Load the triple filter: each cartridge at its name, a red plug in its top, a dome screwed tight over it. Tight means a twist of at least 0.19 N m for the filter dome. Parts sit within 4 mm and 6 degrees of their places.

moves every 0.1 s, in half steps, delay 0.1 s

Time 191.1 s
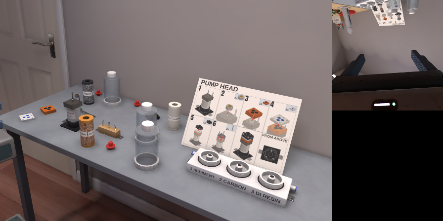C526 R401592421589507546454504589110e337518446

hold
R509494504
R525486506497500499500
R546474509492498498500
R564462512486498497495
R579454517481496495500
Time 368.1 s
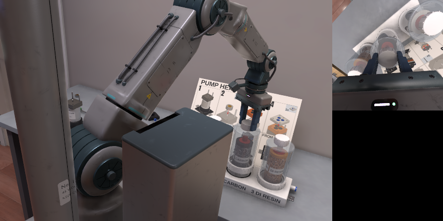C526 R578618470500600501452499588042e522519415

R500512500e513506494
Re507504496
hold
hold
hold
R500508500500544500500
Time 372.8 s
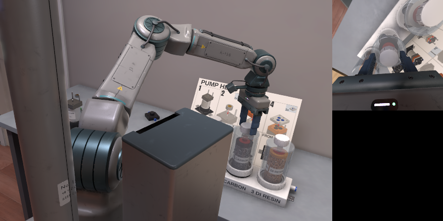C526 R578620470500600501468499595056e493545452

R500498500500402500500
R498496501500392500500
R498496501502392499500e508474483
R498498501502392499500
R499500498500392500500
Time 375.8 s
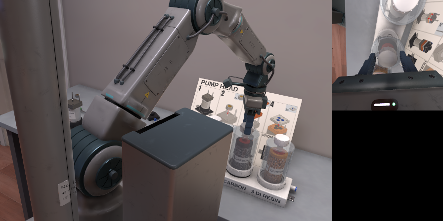C526 R578620470500600501498499600056e522520416

R498500501502416499500
R498500501500460500500
R500500500
R500500500500500500500
hold
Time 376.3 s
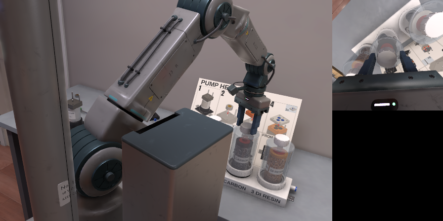C526 R578620470500600501451499587056e524520414

R499500498500500500477
hold
R500500500
hold
R499500503500524500500
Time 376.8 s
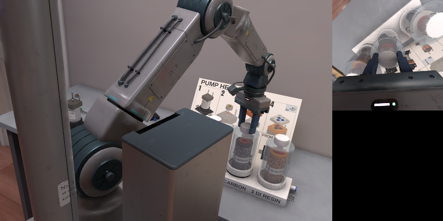C526 R578620470500600501451499587043e524520414

R499500503500568500500
R499500503500598500500
R500500500500608500500
R500500500500610500500
R500500500500608500500
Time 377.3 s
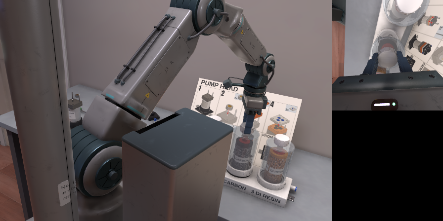C526 R578620471500600501532499595043e519520419

R499500498498608501500
R499500498498608501500e474504530
R500500496498608501500
R498500497498608501500
R497500495498608501500
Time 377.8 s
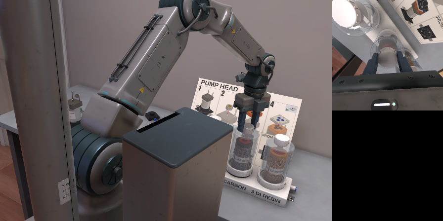C526 R578620471501600502597499523043e513521426

R497500495497608502500
R497500495497608502500
R496500493497608502500
R494500494499608503500
R494500494499608503500
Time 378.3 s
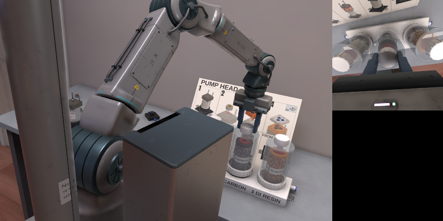C526 R579620471501600502571500430043e507524432

R494500494499608503500
R494500494499608503500
R493500497499608503500
R493500497499608503500
R493500497499608503500
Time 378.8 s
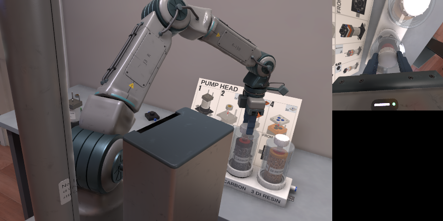C526 R579621470501600501478501403043e503529439

R494500499501608502500
R494500499501608502500e481526526
R496500500501608502500
R496500500500608500500
R497500502500608500500
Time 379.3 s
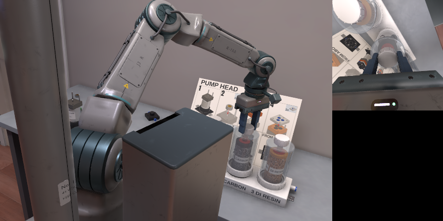C526 R578621470501600501405501467043e498535445

R498500501500608500500
R498498501500608500500
R499498503501608502500
R499498503501608502500e489530521
R501498502500608500500
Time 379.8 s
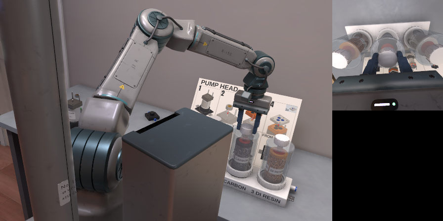C526 R578621470500600501422500563043e494542451

R501498502500608500500
R503498501500584500500
R503498501500542500500
hold
hold
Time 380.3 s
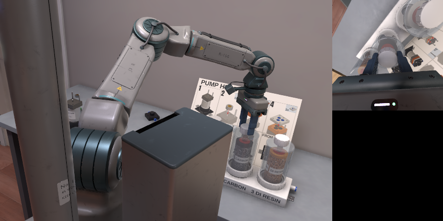C526 R578621471500600501470499596043e493546453

R503498501500498500513
hold
hold
R501500497
R501500497500492500500
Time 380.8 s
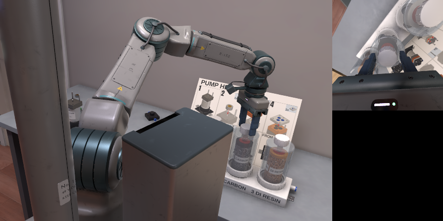C526 R578621471500600501470499595056e493546453

R499500498500454500500
R500500500500414500500e505482490
R500498500502394499500
R500496500502390499500
R497498499500390500500
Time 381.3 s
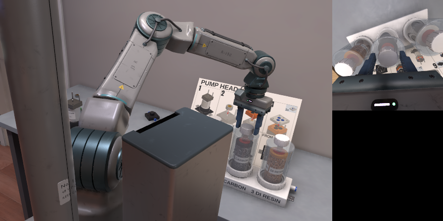C526 R578621470500600501413500550056e495540450

R499500498500390500500e511478484
R500500500500388500500
R500500500500388500500
R500498500500390500500
R500500500500390500500
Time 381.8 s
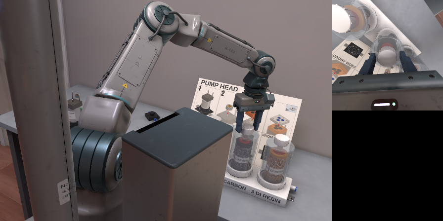C526 R578621470500600501413501451056e499534444

R498500501500390500500
R498500501500390500500e515482479
R499500498500390500500
R500498500500390500500
R500498500501390502500
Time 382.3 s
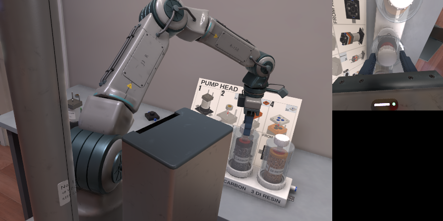C526 R578621470500600501497501400056e503528438

R500500500501390502500
R500500500500390500500
R500500500502390499500
R498500501502390499500
R499500498500390500500e516490481
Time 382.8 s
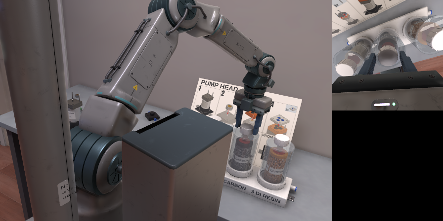C526 R578620470500600501584500446056e509523431

R499500498500390500500
R498500501500390500500
R500500500500388500500
R500500500500388500500
R500500500500390500500
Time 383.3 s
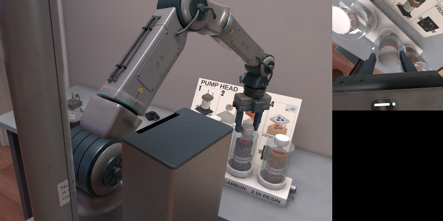C526 R578621470500600501589499546056e515521425

R500500500502390499500
R498498501503390501500
R498500501501390502500
R500502500500390500500
R500504500500390500500
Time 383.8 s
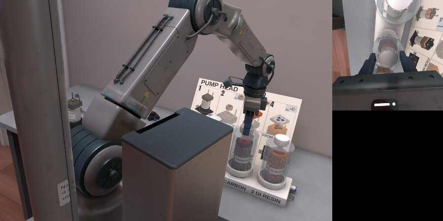C526 R578621470500600501506499600056e521520418

R500502500502390499500
R500502500502398499500
R500500500500436500500e521502477
hold
hold
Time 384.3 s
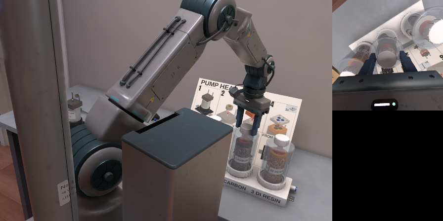C526 R578621470500600501441500581056e526521413

R498498501500500500500
hold
R500500500500500500477
hold
hold
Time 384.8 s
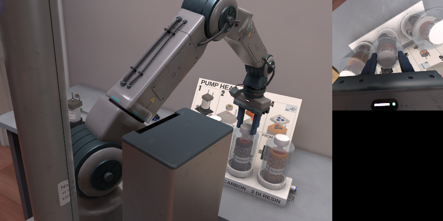C526 R578621470500600501441500581043e526521413

R497500502
R497500502501508502500
R497500502501546502500
R497500502500586500500
R498500501500604500500
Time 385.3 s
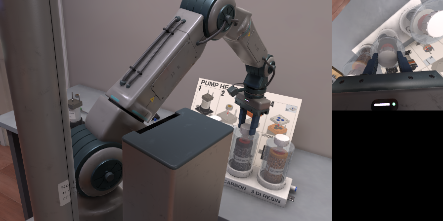C526 R578621470500600501470499595043e524521415

R498500501500608500500
R498500501500610500500
R497500499500610500500
R497500499500610500500
R499500498500610500500
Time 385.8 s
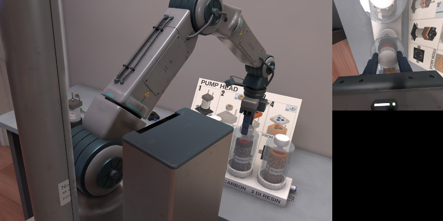C526 R578621471500600501565499576043e518521421

R498500497498610501500
R498500497498610501500
R496500498498610501500
R496500498498608501500
R496500498498608501500
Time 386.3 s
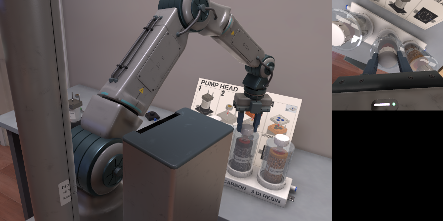C526 R579621471501600502599500485043e513522427

R495500496498610501500
R495500496499610503500
R495500496499610503500
R495500496499610503500
R495500496499608503500
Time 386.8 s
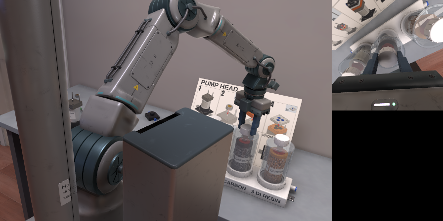C526 R579622471501600501538501408043e507525434

R495500496499608503500
R496500498499610503500
R494500499499610503500
R494500499501610502500
R496500498500610500500e477524528
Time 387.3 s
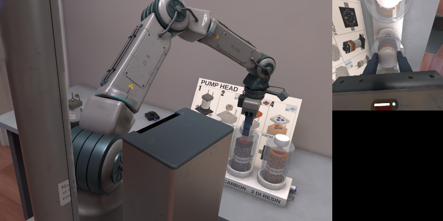C526 R579622470500600501442501419043e502530440

R497500499500608500500
R497500499498608501500
R497500499500608500500
R497500499500602500500
R498500501500592500500
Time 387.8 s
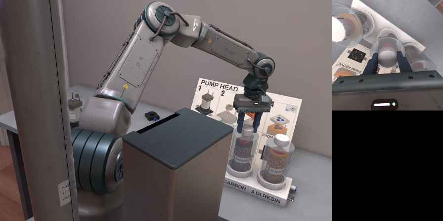C526 R578622470501600501400501505043e497536446

R498500501500580500500
R500498500501570502500
R500498500501564502500
R500498500501562502500e492520514
R499500498500562500500
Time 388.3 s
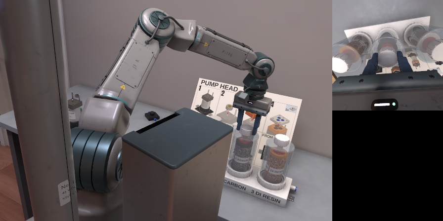C526 R578622471500600502422499563043e495541450

R499500498498558501500
R499500498498552501500
R500500500500544500500
R500500500500532500500
R500500500500522500500
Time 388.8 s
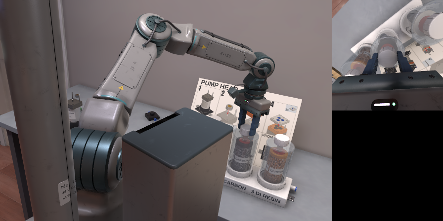C526 R578622471500600501452499588043e494544452

R500500500500514500500
hold
hold
R499500498500506500523
hold
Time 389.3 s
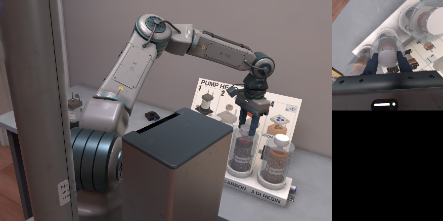C526 R578622471500600501457499590054e494544452

hold
R500500500
hold
hold
R498482497
R492462491
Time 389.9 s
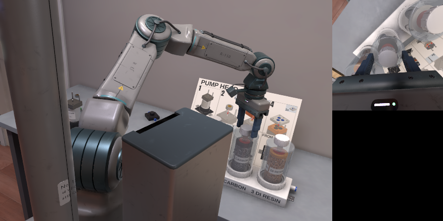C526 R578622470500600501458499591066e494543452

R477446479
R466438467
R454438456
R446442446
R444448447e441452473
